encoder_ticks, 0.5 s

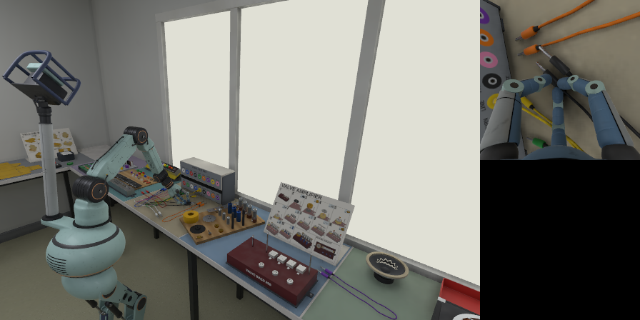R joints 4 45 105 -84 33 -41, 529 -174 11, 25 -56 -79, -33 72 -61, 11, tips 0 -23 146, 8 0 141, -8 0 141. Torso joints 284. Base. Camera -872 -1080 857, 89 33 -31, 35 -94 2
2091,2555,3239,1090,2420,1583,11,0,-23,146,8,0,141,-8,0,141,284,0,0,2048

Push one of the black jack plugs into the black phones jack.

2091,2555,3238,1090,2420,1583,0,0,-11,141,1,0,138,-1,0,138,284,0,0,2048
